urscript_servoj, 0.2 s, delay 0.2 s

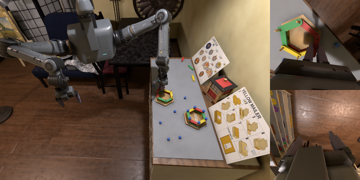R joints 132 38 -122 110 -75 29 156, 463 -222 278, 0 0 -100, 0 -100 0, 94. L joints -35 133 -6 117 -33 12 -122, 371 456 83, -1 0 -100, -98 -22 1, 17. Torso joints 524. Base. Camera 1121 44 1011, -65 16 -75, 28 96 -4
servoj([2.3043, 0.6595, -2.1365, 1.9167, -1.3084, 0.5005, 2.7312]) # right
rq_move(0) # right
servoj([-0.6172, 2.3202, -0.1128, 2.0415, -0.5769, 0.2072, -2.1271]) # left
rq_move(210) # left
set_torso([0.524])
set_base([0.000, 0.000, 0.0000])

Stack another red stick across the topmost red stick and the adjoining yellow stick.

servoj([-0.6872, 2.3075, -0.0892, 2.0189, -0.5551, 0.1737, -2.1297]) # left
rq_move(255) # left
set_base([0.000, 0.000, -0.0003])
